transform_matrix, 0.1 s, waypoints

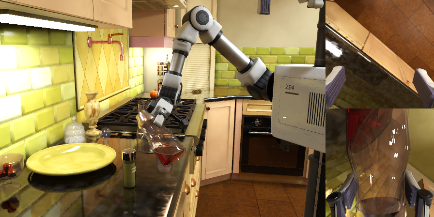R 627 -167 200, 65 68 -35, -24 61 75, 65. L 564 248 515, 0 0 -100, 0 100 0, 96. Camera 1026 627 451, -47 -86 -20, -88 48 0
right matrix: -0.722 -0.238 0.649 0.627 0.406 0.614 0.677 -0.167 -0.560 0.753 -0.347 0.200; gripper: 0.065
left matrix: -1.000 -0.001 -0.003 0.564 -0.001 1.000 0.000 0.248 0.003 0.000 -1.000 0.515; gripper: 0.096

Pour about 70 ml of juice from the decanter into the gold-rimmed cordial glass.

right matrix: -0.751 -0.193 0.632 0.578 0.492 0.476 0.729 -0.167 -0.441 0.858 -0.263 0.183; gripper: 0.050
left matrix: -1.000 -0.001 -0.001 0.563 -0.001 1.000 0.001 0.247 0.001 0.001 -1.000 0.515
